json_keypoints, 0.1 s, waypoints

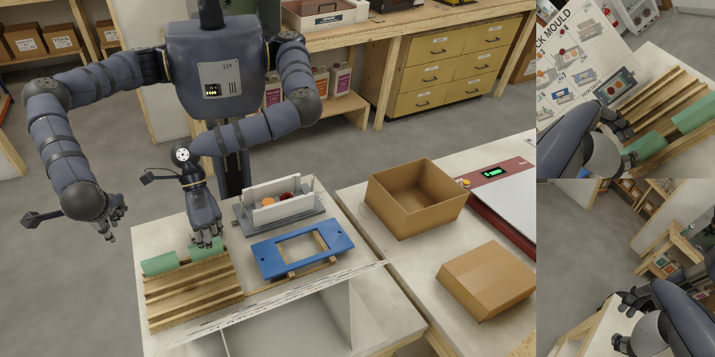R 529 -315 153, 0 0 -100, -98 -21 0, 30, tips 14 24 125, 24 69 125, 6 70 125, -10 41 66, -22 39 60. L 546 -102 91, 0 0 -100, -98 -20 0, 19, tips 15 -29 124, 23 -64 125, 7 -64 125, -10 -40 66, -22 -39 60. Base. Camera 1110 -3 774, -74 10 -67, 17 98 -4
{"right": {"points": [529.5, -315.1, 273.2, 554.1, -309.6, 153.2, 504.7, -320.0, 153.2], "thumb": [14.4, 24.1, 124.6], "index": [23.9, 69.3, 125.3], "middle": [5.9, 69.7, 125.1], "ring": [-9.8, 40.6, 65.9], "little": [-21.5, 39.0, 59.6]}, "left": {"points": [546.1, -102.5, 210.5, 527.2, -106.3, 90.5, 565.6, -98.3, 90.6], "thumb": [15.3, -29.5, 124.3], "index": [23.5, -63.6, 125.4], "middle": [6.6, -63.7, 125.2], "ring": [-9.9, -40.0, 66.1], "little": [-21.7, -39.1, 59.8]}, "base": [0.0, 0.0, 0.000]}

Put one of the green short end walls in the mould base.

{"right": {"points": [529.4, -315.6, 272.5, 554.1, -310.1, 152.5, 504.4, -320.5, 152.6], "thumb": [14.5, 24.1, 124.6], "index": [23.9, 69.6, 125.3], "middle": [5.8, 69.4, 126.0], "ring": [-9.8, 40.5, 65.0], "little": [-21.3, 39.0, 59.8]}, "left": {"points": [545.2, -102.0, 192.2, 531.5, -104.7, 72.2, 559.1, -98.9, 72.2], "thumb": [15.3, -34.9, 124.3], "index": [23.5, -56.9, 125.5], "middle": [6.6, -56.9, 125.2], "ring": [-9.9, -40.3, 66.5], "little": [-21.1, -39.2, 59.7]}}
